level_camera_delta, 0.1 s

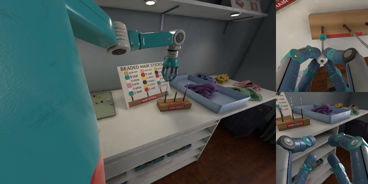R 223 260 13, 44 1 90, 64 70 -31, 30, tips 0 -22 123, 22 0 123, 0 21 123, -22 0 123. L 182 192 526, 0 100 0, 65 0 76, 12, tips 0 12 123, 12 0 123, 0 -13 124, -13 0 123. Base. Head 58 28. Camera 407, 0 47 88, 100 0 0

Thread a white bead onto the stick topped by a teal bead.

R500500500500500500499t500500500i500500500m500500500r500500500 L501507500500500500488t500495498i494500497m500506497r506500497 B500500500
